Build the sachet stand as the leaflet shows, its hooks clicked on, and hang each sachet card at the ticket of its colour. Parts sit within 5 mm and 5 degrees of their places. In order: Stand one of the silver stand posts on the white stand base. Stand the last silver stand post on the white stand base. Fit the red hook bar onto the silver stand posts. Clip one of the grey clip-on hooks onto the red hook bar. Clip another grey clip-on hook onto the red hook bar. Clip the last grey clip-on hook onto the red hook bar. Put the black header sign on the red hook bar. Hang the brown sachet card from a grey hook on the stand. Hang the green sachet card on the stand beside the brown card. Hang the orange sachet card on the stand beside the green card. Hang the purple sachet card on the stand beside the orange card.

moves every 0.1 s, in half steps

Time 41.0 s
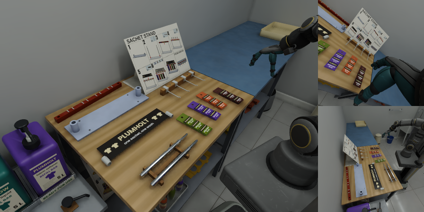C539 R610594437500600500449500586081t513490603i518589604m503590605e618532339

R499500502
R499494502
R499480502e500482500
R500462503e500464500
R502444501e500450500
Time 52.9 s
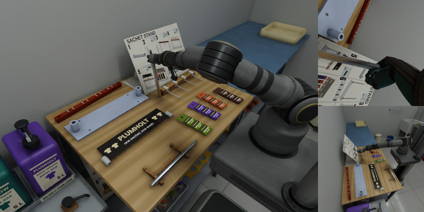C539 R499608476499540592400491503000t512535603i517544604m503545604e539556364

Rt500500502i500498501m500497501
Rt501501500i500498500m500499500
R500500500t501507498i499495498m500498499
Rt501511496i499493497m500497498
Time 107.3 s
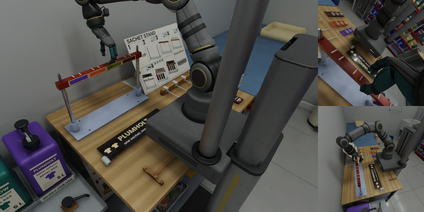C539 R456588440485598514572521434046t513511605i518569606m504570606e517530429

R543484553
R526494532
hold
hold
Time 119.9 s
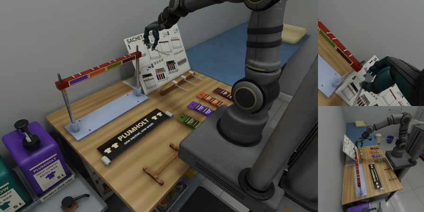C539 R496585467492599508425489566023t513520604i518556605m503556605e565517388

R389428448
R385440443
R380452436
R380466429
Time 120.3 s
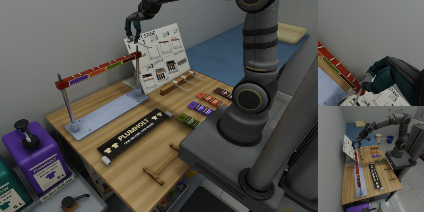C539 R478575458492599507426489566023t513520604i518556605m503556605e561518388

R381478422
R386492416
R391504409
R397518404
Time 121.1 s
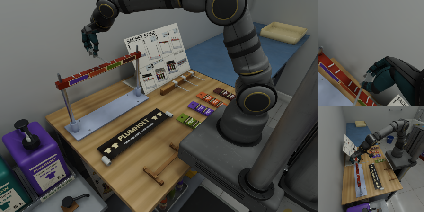C539 R442579426492599507426489566023t513520604i518556605m503556605e542525384

R417544401
R434546422499500502500
R454544445
R476532472
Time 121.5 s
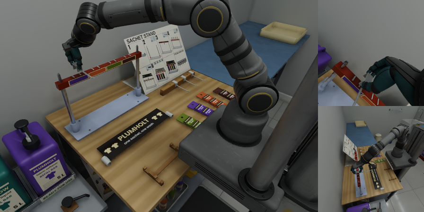C539 R431586414492599507426489566023t513520604i518556605m503556605e533531380

hold
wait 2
R502500501
hold
hold
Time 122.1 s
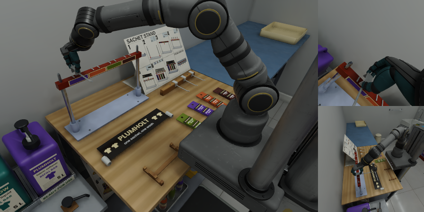C539 R430588413492599507426489566023t513520604i518556605m503556605e532532380

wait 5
R504498505
hold
hold
hold
hold
R502504501497500500500
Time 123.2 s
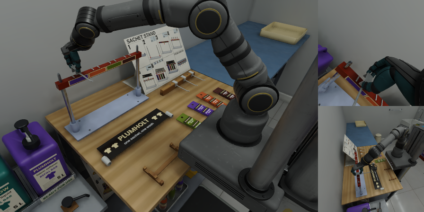C539 R431587413492599507426489566023t513520604i518556605m503556605e532532380

R500508503496500502500
R500512503
R500516503
R502518501
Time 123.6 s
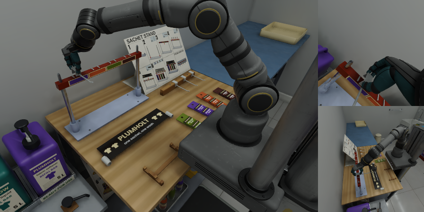C539 R430589413491599505426490566023t513520604i518556605m503556605e532532380

R502520501
R502514501
hold
hold
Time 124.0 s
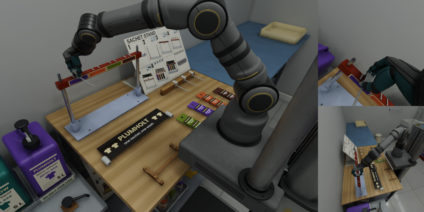C539 R430592413491599505426490566023t513520604i518556605m503556605e532532380

hold
hold
R502512501
R500524503
R500534503
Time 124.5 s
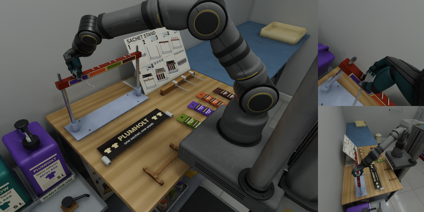C539 R431593413491599505426490566023t513520604i518556605m503556605e531532380

R502536501
R502530501
R502530501
R500522503
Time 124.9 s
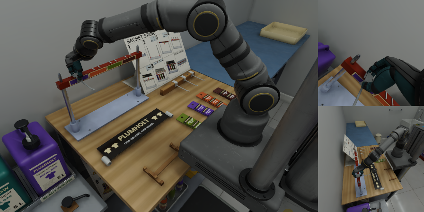C539 R431596413490599506426489566023t513520604i518556605m503556605e531533380

R500514503
R500506503
R500500503
R500498503
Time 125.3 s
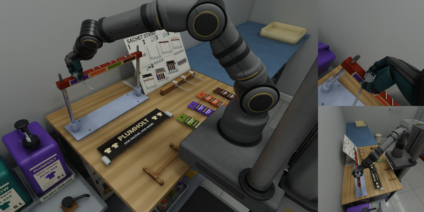C539 R431595413491599505426490566023t513520604i518556605m503556605e531533380

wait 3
R500498503t501513497i499491498m500495499
Rt500501500i500499500m500499500
R500496503t500499500i500501500m500501500
R502492501t500499500i500502500m500502500
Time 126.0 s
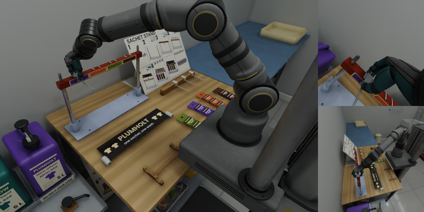C539 R430595413491599505426490566027t513518605i518557606m503557606e531533380

R505474504t500499500i500502500m500502500
R509456512t500498500i500503500m500503500
R523446545t500493500i500508500m500508500
R535448582t500489500i500513500m500513500
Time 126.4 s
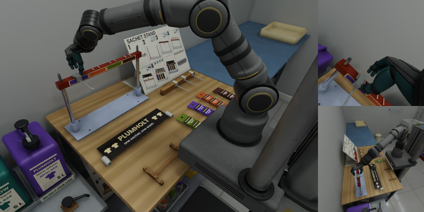C539 R432590415491599505426490566033t513515605i518561606m503561606e533531381

R546454611t500491500
R551456624i500506499
R553460628
R553460631
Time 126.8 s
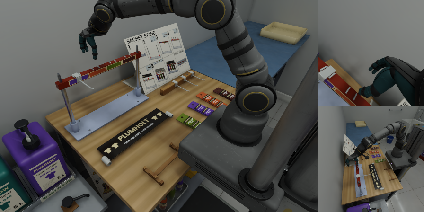C539 R439583433491599505426490566052t512507605i518571605m503572606e537529388

R557468629
R562474630502500501500
R568484625
R574494624
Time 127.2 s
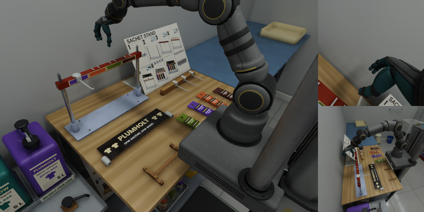C539 R450578456491599506426489566052t513507605i518571605m503572606e542529396

R580506619
R586518615
R590528609
R592538603501500498500
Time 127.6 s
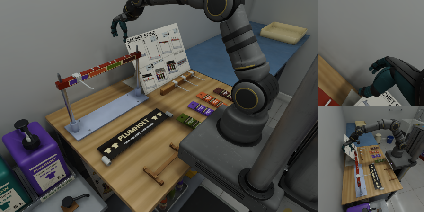C539 R462581472491599506426489566052t513507605i518571605m503572606e547529404

R596548595
R599556588
R602562580
R605570570502502501500
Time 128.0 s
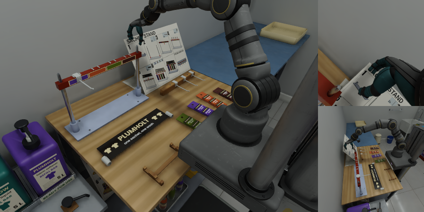C539 R479590488491599506426489566052t513507605i518571605m503572606e553530411

R606576558
R608580547
R609586532
R609590522
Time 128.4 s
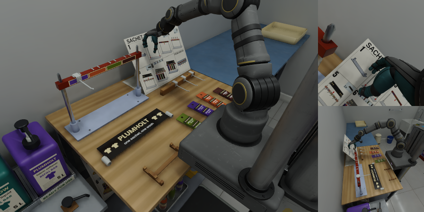C539 R496604496491599507426488567052t513507605i518571605m503572606e562531416

R606594510
R604596502
R602598492
R602598488
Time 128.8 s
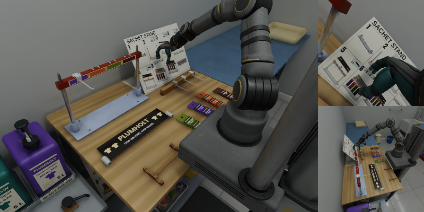C539 R513619496491599507426488567052t513507605i518571605m503572606e574534421

R601598486501498498500
R595596487
R574584489502500501500
R550570493
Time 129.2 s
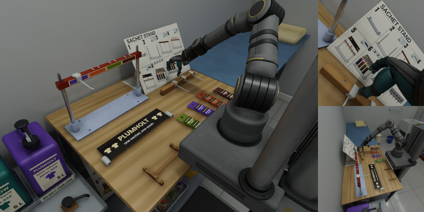C539 R527634494491599508426488566052t513507605i518571605m503572606e588541425

R525546497
R511524498500500500500
hold
hold
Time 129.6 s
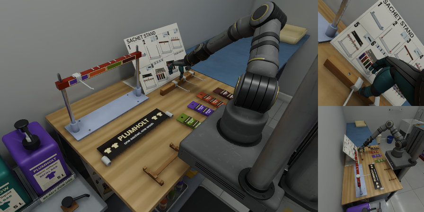C539 R530638494491599508426487566052t513507605i518571605m503572606e593545427

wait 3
R498500499
hold
hold
R497500500
hold
hold
R500500500
hold
R500500500
hold
hold
R500522500t500506500i500494500m500495499
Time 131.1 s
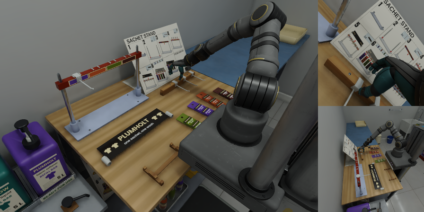C539 R530639493491599508426488566052t513507605i518571605m503572606e593545427

R500542500
R500556500i500494500m500495500
R500554500t500505500i500495500m500495500
R498540499i500495500m500495500
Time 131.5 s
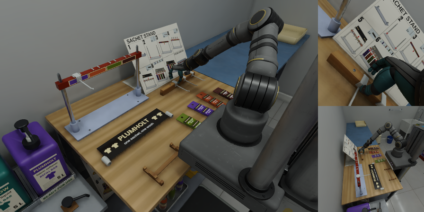C539 R530646493490599508426488566040t513513605i518565605m503566605e594550430

Rt500504500i500496500m500495500
R500508500t500504500i500496500m500495500
Rt500504500i500496500m500495500
Rt500505500i500496500m500495500
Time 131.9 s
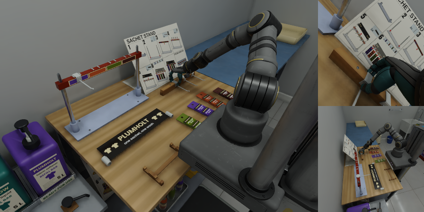C539 R530649493491599508426488566031t513517605i518560605m503560605e594553431

Rt500505500i500501500m500495500
Rt500505500m500501500
Rt500504499i499497499m500498499
Rt501512497i499491498m501495498
Rt502520493i499485496m501490497
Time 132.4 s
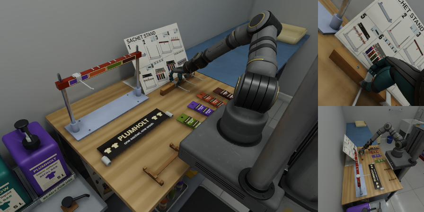C539 R530649493491599508426488566026t513520605i518559605m503559605e594553431

Rt502523492i500484496m501490497
Rt502523492m500490497
hold
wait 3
R500474500
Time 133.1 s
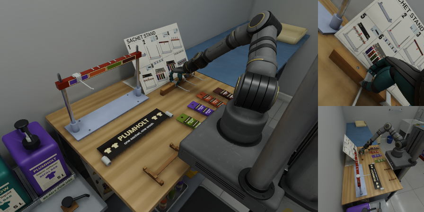C539 R530649493491599508426488566024t513522604i518557605m503558605e594553431

R496448502
R479414504
R461394508
R442382511
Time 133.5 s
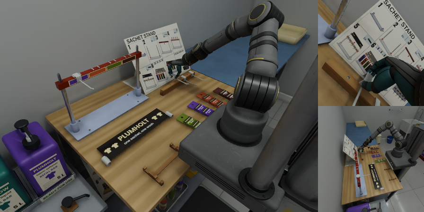C539 R526636494491599508426488566024t513521604i518557605m503558605e590545428

R432378514
R423378515498500499500
R420378512
R418380508
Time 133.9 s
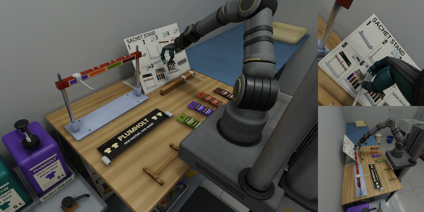C539 R516619496491599508426488566024t513521604i518557605m503558605e578534421

R414382500
R412386491
R407390480
R405398470
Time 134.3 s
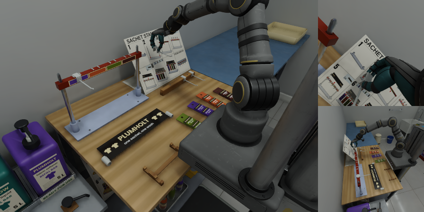C539 R502600495491599507426489566024t513521604i518557605m503558605e567529415

R402404461
R400412449
R400418439
R400428429
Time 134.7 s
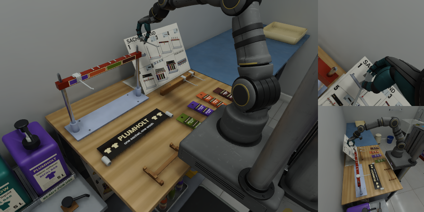C539 R486586488491599507426489566024t513521604i518557605m503558605e559527409

R401436422
R401448412
R404460405
R409476395
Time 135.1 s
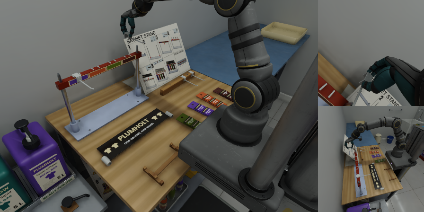C539 R468576472491599507426489566024t513521604i518557605m503558605e553526402

R416488389500500500500
R424504382
R431518380498500499500
R438528377
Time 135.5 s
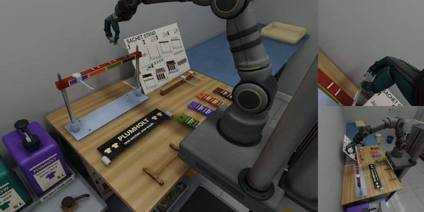C539 R456577453492599507426489567024t513521604i518557605m503558605e548525395

R440534377
R443536376
R447538382
R459540406
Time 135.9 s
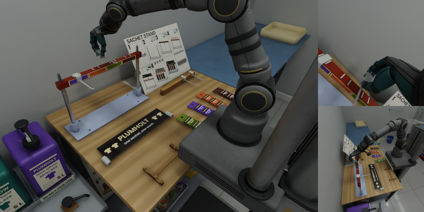C539 R448582436492599507426489567024t513521604i518557605m503558605e545524388

R471542435
R485530466
hold
hold
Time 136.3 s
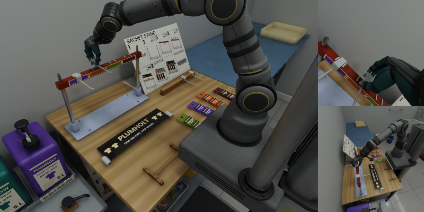C539 R444587428492599507426489567024t513521604i518557605m503558605e542525386

hold
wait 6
R502500504
hold
hold
